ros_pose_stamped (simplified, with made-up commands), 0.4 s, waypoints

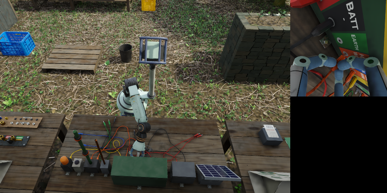R 683 102 42, 64 -22 -74, 34 -78 52, 7, tips 0 -14 133, 6 3 129, -11 7 133. Base. Camera 1263 189 1359, -67 -2 -74, -3 100 0
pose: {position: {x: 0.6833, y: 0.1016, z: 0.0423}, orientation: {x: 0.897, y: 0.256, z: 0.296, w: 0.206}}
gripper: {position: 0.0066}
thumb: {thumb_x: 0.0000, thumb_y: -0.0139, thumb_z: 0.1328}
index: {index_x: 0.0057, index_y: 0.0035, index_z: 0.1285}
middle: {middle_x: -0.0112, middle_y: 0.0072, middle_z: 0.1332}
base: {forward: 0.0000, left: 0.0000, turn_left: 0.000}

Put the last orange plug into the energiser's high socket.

pose: {position: {x: 0.6866, y: 0.1014, z: 0.0412}, orientation: {x: 0.897, y: 0.257, z: 0.296, w: 0.206}}
gripper: {position: 0.0000}
thumb: {thumb_x: 0.0000, thumb_y: -0.0049, thumb_z: 0.1278}
index: {index_x: 0.0014, index_y: 0.0003, index_z: 0.1263}
middle: {middle_x: -0.0002, middle_y: 0.0002, middle_z: 0.1252}
base: {forward: 0.0002, left: 0.0000, turn_left: 0.000}
